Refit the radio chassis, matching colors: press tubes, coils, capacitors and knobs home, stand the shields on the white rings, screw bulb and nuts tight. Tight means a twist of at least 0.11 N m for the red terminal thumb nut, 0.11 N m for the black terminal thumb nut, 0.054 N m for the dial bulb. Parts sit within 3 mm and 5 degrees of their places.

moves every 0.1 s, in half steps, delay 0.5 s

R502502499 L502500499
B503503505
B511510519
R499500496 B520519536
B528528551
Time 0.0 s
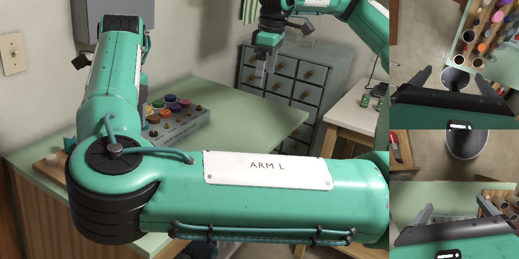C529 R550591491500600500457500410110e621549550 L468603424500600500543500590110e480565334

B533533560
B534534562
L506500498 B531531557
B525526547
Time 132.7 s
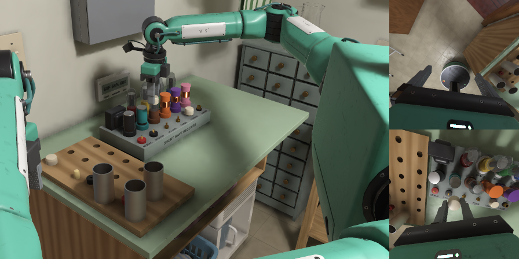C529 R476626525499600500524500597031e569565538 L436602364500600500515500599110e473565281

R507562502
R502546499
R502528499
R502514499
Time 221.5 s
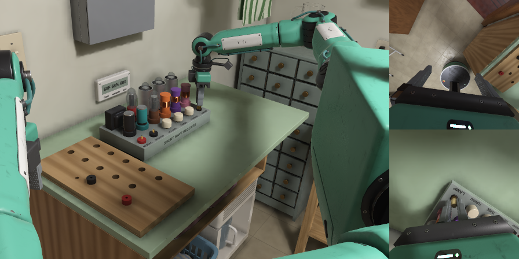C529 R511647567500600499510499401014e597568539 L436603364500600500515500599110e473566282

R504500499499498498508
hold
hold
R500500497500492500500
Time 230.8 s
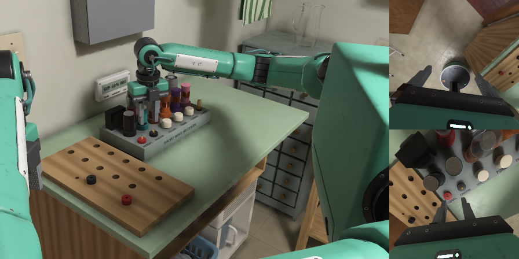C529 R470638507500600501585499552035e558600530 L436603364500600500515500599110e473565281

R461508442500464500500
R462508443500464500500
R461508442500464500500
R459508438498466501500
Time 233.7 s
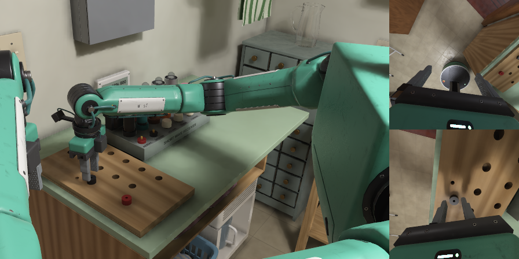C529 R437656460500600501524500597035e520612502 L436603364500600500515500599110e473565281

R502500499500500500464
hold
hold
hold
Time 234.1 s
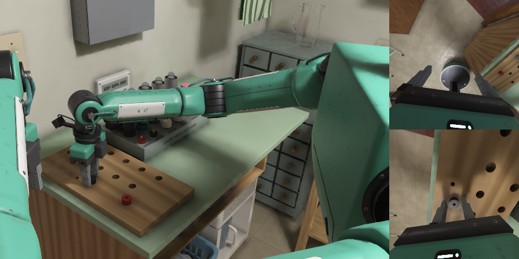C529 R437659460500600501524500597035e521613502 L436603364500600500515500599110e473565281

hold
hold
R503478500
R504456505
R512438518
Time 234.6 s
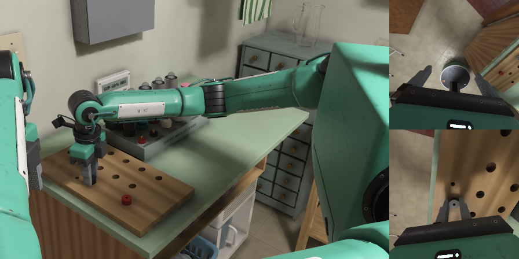C529 R437659460500600501524500597024e521613502 L436603364500600500515500599110e473565281

R526432536
R538442554500492500500
R547460565500482500500
R548474567499472498500
R546484563499466498500
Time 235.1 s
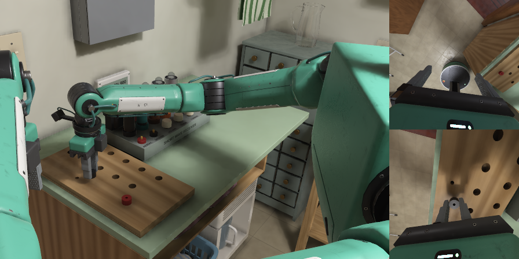C529 R438653461500600501524500597024e520611502 L436603364500600500515500599110e473565281

R543488560500464500500
R543490560500464500500
R543490563500464500500
R544490562500464500500
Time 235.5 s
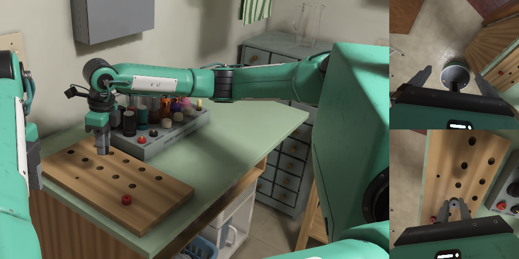C529 R446641473499600500515500599024e527606512 L436603364500600500515500599110e473565281

R544490562500466500500
R544492562499464498500
R544492562500464497500
R544496562502466499500
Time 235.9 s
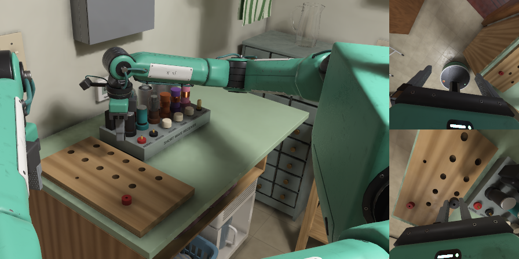C529 R455638487499600500487500599024e539601522 L436603364500600500515500599110e473565281

R544502565500478500500
R543512560500490500500
R532526543
R517538522
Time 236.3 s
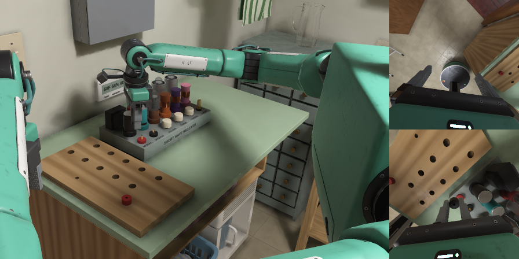C529 R464636501500600499461501592024e551596529 L436603364500600500515500599110e473565281

R506534508
R503524500
R502512499
hold
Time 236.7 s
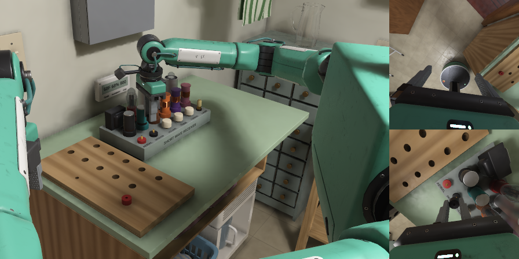C529 R473638514500600499449500586024e563591534 L436603364500600500515500599110e473565281

hold
hold
hold
R503508498500498500500
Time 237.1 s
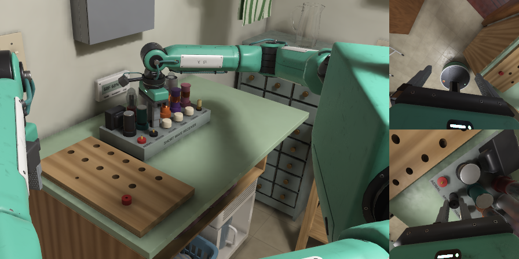C529 R474644516500600500449500586024e566592535 L436603364500600500515500599110e473565281

R503514495
R502512496
R503506498
hold
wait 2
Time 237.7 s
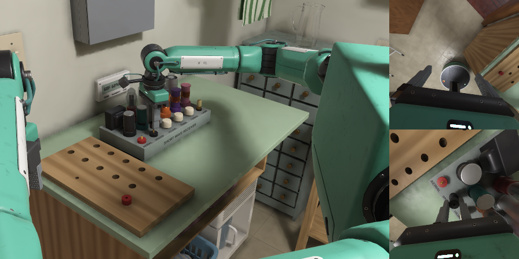C529 R474645516500600499448500585024e566592535 L436603364500600500515500599110e473565281

R502506499
R503510500498500501500
R502512499
R502512499
hold
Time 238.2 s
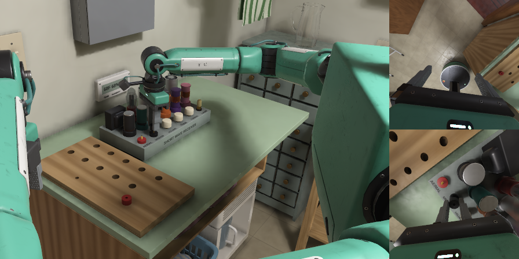C529 R474646516500600500448500585024e566592535 L436603364500600500515500599110e473565281

hold
hold
R503502500500544500500
R502502499502586499500
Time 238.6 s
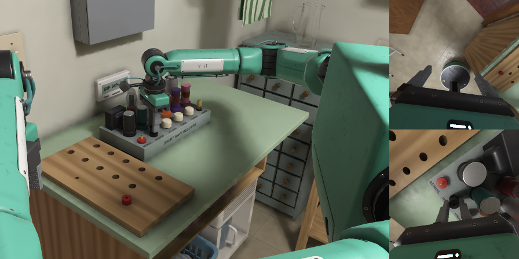C529 R474648516500600499448501585024e566593535 L436603364500600500515500599110e473565281

R502502499500602497500
R502502499499602498500
R503502498500602500500
R503502498500602500500
R503502498499604498500
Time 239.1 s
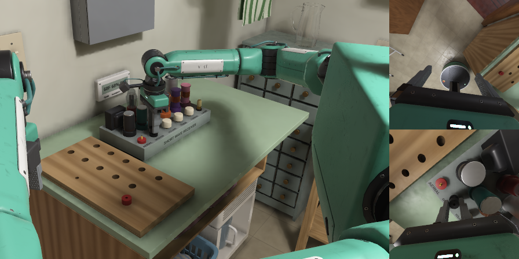C529 R474649516499600499459501591024e566593535 L436603364500600500515500599110e473565281

R503502498499604498500
R503502498500604500500
R503502498500602500500
R502502496499602498500
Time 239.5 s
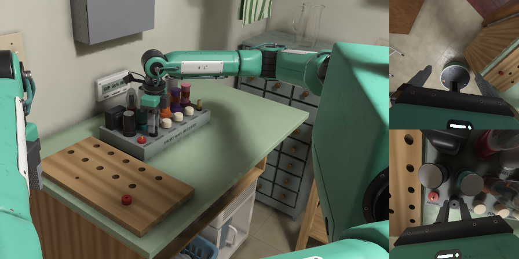C529 R474649516500600500534501594024e566594534 L436603364500600500515500599110e473565281

R502502496499602498500
R500502497499602498500
R500502497499602498500
R500502497499604498500
